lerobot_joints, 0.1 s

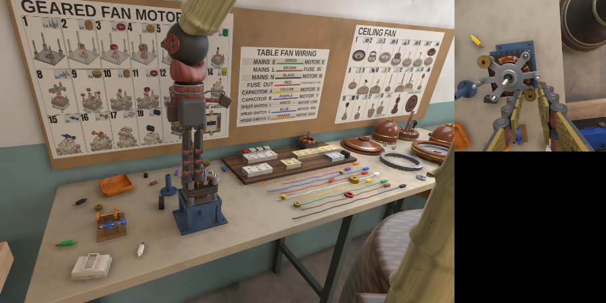R joints -54 15 33 92 0 40 -56, 352 449 172, -1 0 -100, -94 -35 1, 24. Torso joints 273. Camera -174 368 459, 91 -1 -41, 1 -100 4
{"j1.pos": -54.2, "j2.pos": 14.5, "j3.pos": 32.9, "j4.pos": 92.4, "j5.pos": 0.3, "j6.pos": 40.2, "j7.pos": -56.3, "grip.pos": 19, "t1.pos": 273.0}

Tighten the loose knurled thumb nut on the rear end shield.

{"j1.pos": -54.2, "j2.pos": 14.7, "j3.pos": 32.9, "j4.pos": 92.3, "j5.pos": 0.3, "j6.pos": 40.2, "j7.pos": -60.4, "grip.pos": 0, "t1.pos": 273.0}
